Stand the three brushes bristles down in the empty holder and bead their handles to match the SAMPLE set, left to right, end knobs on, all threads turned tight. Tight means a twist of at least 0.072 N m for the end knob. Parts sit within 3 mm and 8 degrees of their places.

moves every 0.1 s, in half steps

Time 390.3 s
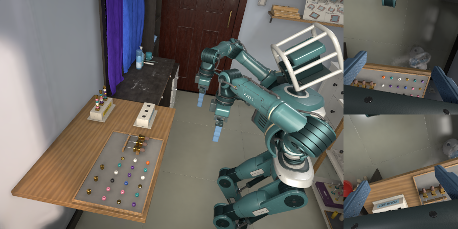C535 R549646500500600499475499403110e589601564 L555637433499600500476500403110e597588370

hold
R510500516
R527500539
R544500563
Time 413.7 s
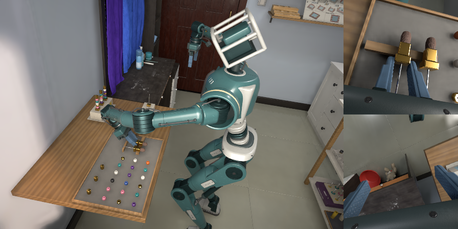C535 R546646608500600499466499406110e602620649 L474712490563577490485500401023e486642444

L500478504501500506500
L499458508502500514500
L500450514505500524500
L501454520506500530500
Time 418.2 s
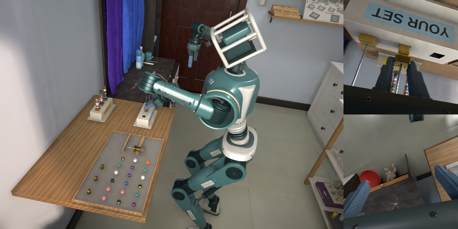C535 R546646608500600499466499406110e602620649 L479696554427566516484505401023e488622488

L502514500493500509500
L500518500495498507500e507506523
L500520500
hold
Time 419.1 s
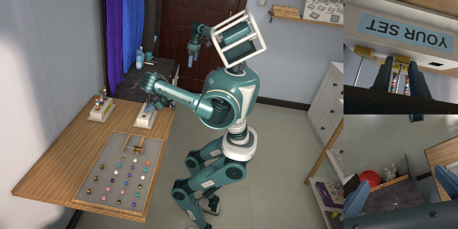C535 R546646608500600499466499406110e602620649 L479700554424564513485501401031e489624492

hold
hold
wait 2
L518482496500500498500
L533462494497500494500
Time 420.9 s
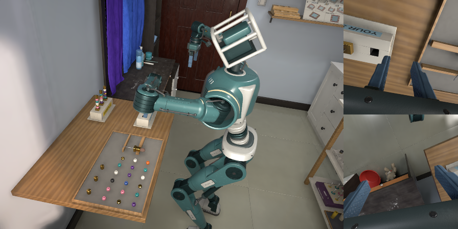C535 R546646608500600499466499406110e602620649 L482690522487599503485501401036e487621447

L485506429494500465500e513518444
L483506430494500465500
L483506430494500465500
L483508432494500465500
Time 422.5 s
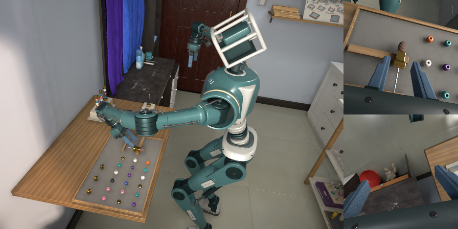C535 R546646608500600499466499406110e602621649 L472702479564577491485500401036e489637435

hold
L500516500
L500532500
L500540500
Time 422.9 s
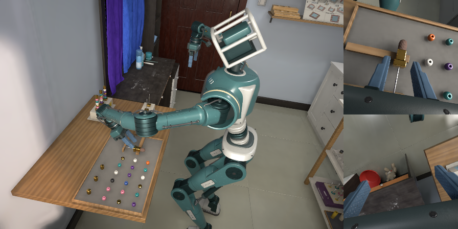C535 R546646608500600499466499406110e602621649 L472705478564576491485500401036e489639435

L500536500
L500530500
L500522500
L500512500
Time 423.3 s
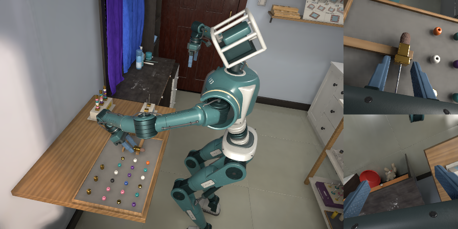C535 R546646608500600499466499406110e602621649 L472712478564576490485500401036e488642437

hold
hold
L500500500500500500478
hold
hold
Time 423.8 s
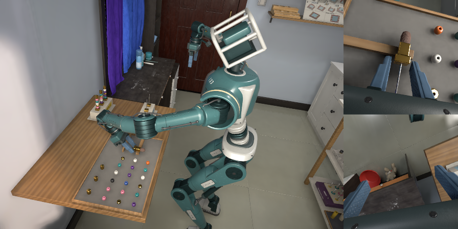C535 R546646608500600499466499406110e602621649 L472712478564576490485500401027e488642437

hold
hold
hold
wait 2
L501478506501500508500
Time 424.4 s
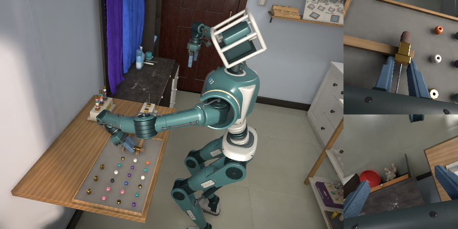C535 R546646608500600499466499406110e602621649 L472712478563577490485500401023e488642437

L499456510502500518500
L498448514505500526500e512458466
L501454520506500532500e516460466
L501460524506500535500e518466466
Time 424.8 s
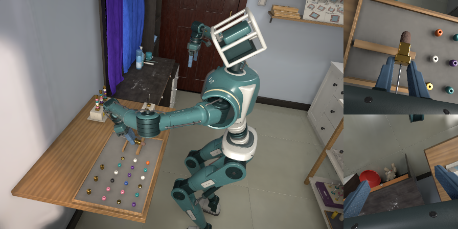C535 R546646608500600499466499406110e602620649 L472701482545589493485500401023e491634430

L501466526506500535500e517472472
L502468534506500535500
L507472541506500535500
L510474549507500537500
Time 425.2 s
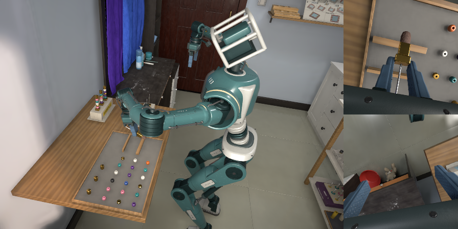C535 R546646608500600499466499406110e602621649 L473695490519598498485501401023e494629425

L511478555507500537500
L514482561506500535500
L514484561506500535500
L513486559507500537500e488480530
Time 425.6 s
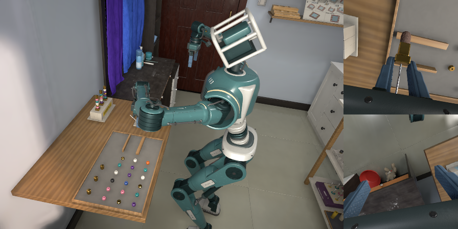C535 R546646608500600499466499406110e602620649 L475691503491600502485501401023e493625428

L513486557507500537500e486478536
L511486557507500537500e483480544
L509488557506500535500e482482551
L509490557508500535500
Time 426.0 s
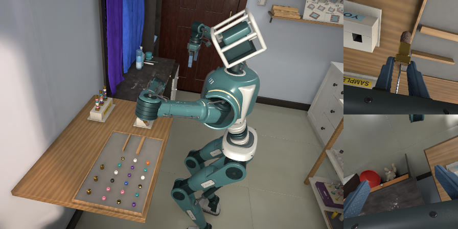C535 R546646608500600499466499406110e602620649 L478688516464593507484501401023e489621438

L511494557507500537500
L509496559507500537500
L507496560507500537500
L507498558507500537500
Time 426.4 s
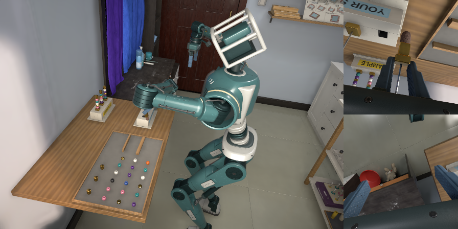C535 R546646608500600499466499406110e602621649 L480687529440579511484502401023e485620455

L507502556506500535500
L506502550506500530500e501506587
L504502536505500524500
L502500520502500514500
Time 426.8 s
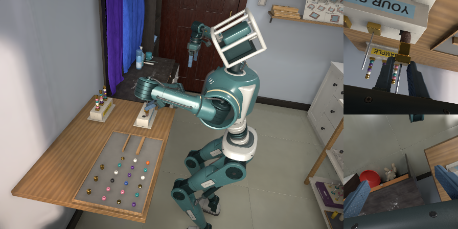C535 R546646608500600499466499406110e602620649 L481687538425564513484502401023e485621473

L501500506500500504500
hold
hold
hold
hold
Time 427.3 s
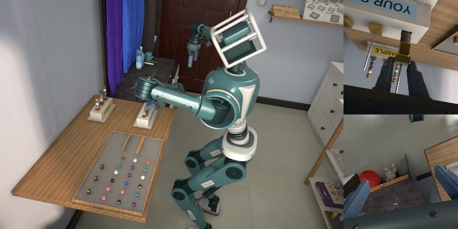C535 R546646608500600499466499406110e602620649 L481687539424564513484502401023e485622474

L488502501498500500500
L478504503
L478504503
L484504502
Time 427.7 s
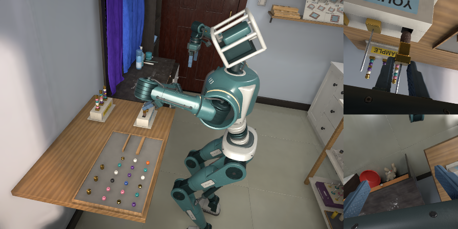C535 R546646608500600499466499406110e602620649 L477688539424564513484501401023e485622473

L490516501503500496500
L496530499507500491500
L500532498505500493500
L502526500
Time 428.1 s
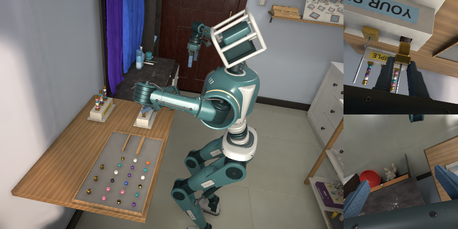C535 R546646608500600499466499406110e602620649 L476693539427567515484505401023e484626471

L502518502e499506504
L502514502500500498500e501502506
L500508500
hold
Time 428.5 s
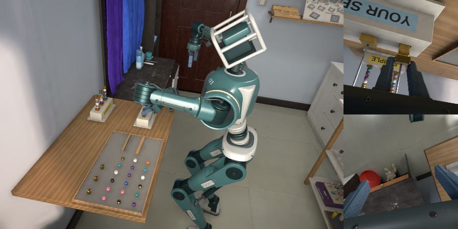C535 R546646608500600499466499406110e602621649 L476696539428567515484505401023e484627472

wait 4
L502500500
hold
hold
L502508500497500504500
L502516500493500509500
L502520500495500507500
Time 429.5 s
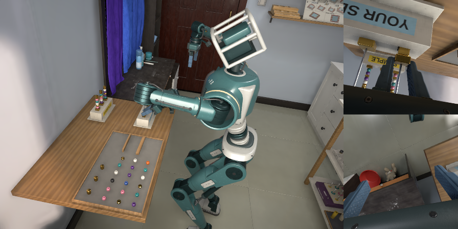C535 R546646608500600499466499406110e602621649 L477698539425565513484502401023e484628474

L500518500
L500514500
hold
L500502500500500500500
hold
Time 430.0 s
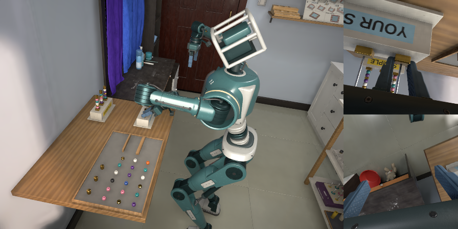C535 R546646608500600499466499406110e602621649 L477700539424564513484501401023e484630476

L500502500500500500513
hold
hold
hold
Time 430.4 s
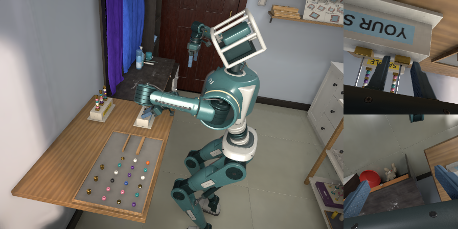C535 R546646608500600499466499406110e602621649 L477701539424564513484501401036e484630476

hold
hold
L520476496500500498500
L537452489500500496492e501468494
L535436473497500488500e502452471
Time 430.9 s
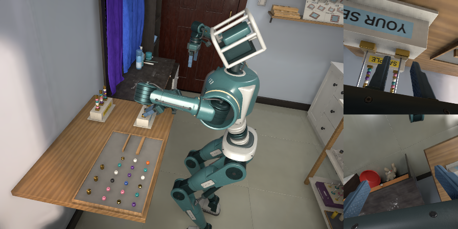C535 R546646608500600499466499406110e602621649 L481695538425565513484501401030e484627475

L523434455496500480500e502450433
L501464427495500476500e503468395
L480496404495500478500e510488368
L470514393497500478500e524502356
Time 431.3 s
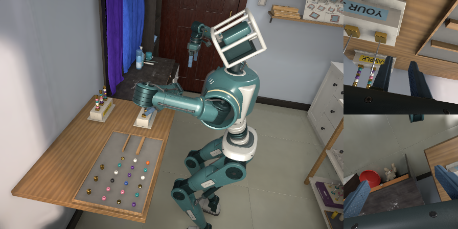C535 R546646608500600499466499406110e602621649 L482687523436576511484500401028e485620454

L470518393497500478500e538506354
L471518395496500480500
L471516395496498480500
L470516393496498480500
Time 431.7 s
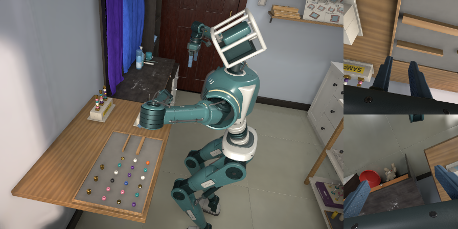C535 R546646608500600499466499406110e602621649 L475691500449585509484500401028e496623424

L470516393498500480500
L471516395498500480500
L469516395496500480500
L469516395496500480500
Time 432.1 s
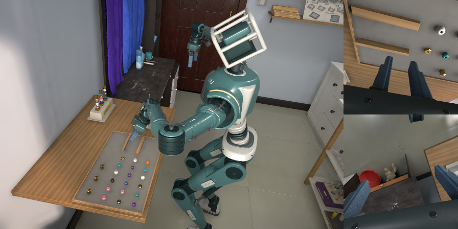C535 R546646608500600499466499406110e602621649 L469695477462592507484501401028e514630403

L471514395496500480500
L471514395496500480500
L470516393496500480500
L470516393496500480500
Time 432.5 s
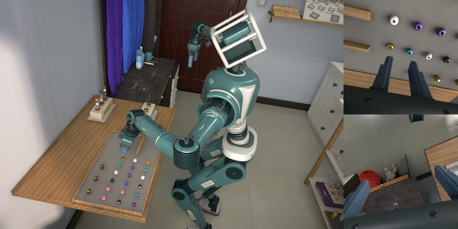C535 R546646608500600499466499406110e602621649 L462698453476597505485501401028e525635396

L471518395496500480500
L471524397496500482500
L471528401496500482500
L475530412496500482500
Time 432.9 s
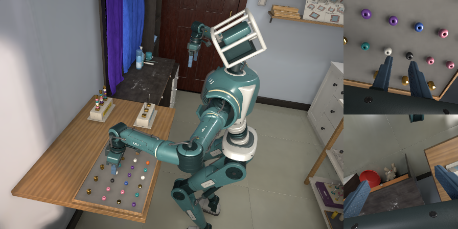C535 R546646608500600499466499406110e602621649 L457703430491600502485501401028e527636395

L479528428496500484500
L485524447497500490500
L490518465497500494500
L496508482
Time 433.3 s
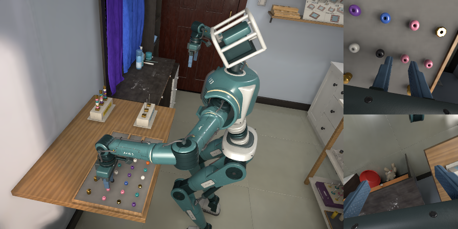C535 R546646608500600499466499406110e602621649 L453708418499600501485501401028e523636397

hold
L500500500498500500500
hold
L500504500
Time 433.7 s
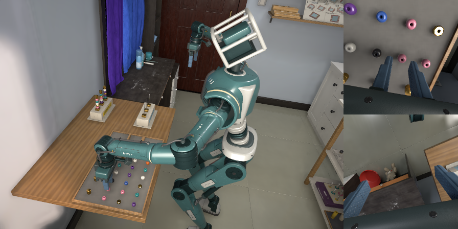C535 R546646608500600499466499406110e602621649 L453708418500600500485500401028e523636397

L500516498
L500528496
L500530496
L500524498
